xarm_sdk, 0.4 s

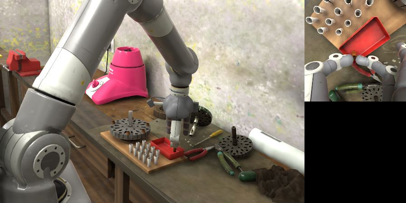R 543 259 61, 0 0 -100, 55 84 0, 4, tips 0 -16 158, 30 100 174, 0 11 161, -30 100 174. Camera -4 -672 611, 41 84 -35, 91 -42 5
arm.set_servo_cartesian([543.0, 258.8, 60.5, -180.0, -0.2, 146.8])
arm.set_gripper_position(23)
arm.move_thumb(0.0, -16.3, 158.4)
arm.move_index(30.3, 99.6, 173.5)
arm.move_middle(0.0, 11.2, 160.8)
arm.move_ring(-30.3, 100.3, 174.0)

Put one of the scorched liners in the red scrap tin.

arm.set_servo_cartesian([543.2, 259.0, 62.1, -180.0, -0.2, 146.9])
arm.set_gripper_position(15)
arm.move_thumb(0.0, -16.2, 157.9)
arm.move_index(30.3, 99.8, 173.4)
arm.move_middle(0.0, 11.2, 160.3)
arm.move_ring(-30.3, 100.1, 174.1)
